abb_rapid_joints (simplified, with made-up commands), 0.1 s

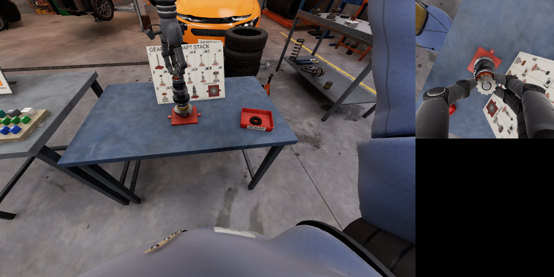R joints 127 12 -106 95 -78 33 141, 729 85 254, 2 1 -100, 86 51 3, 35, tips 0 -28 176, 15 29 178, -15 30 179. Torso joints 495. Base. Camera 132 -7 526, 63 -4 -77, -6 -100 0
MoveAbsJ [126.5,11.5,-106.3,94.7,-77.7,33.4,141.2], v10, fine, tool0;
g_MoveTo 35.0;
Set_thumb [0.0,-28.1,176.2];
Set_index [15.2,28.9,177.9];
Set_middle [-15.2,29.7,178.5];
Set_torso [495.4];
Set_base [0.0,0.0,0.0];

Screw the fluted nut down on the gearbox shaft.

MoveAbsJ [126.2,11.7,-105.8,94.5,-78.3,33.2,138.5], v20, fine, tool0;
g_MoveTo 41.9;
Set_thumb [0.0,-32.7,176.2];
Set_index [15.2,32.6,177.9];
Set_middle [-15.2,32.6,178.0];
Set_torso [494.3];
Set_base [-0.1,0.0,0.0];
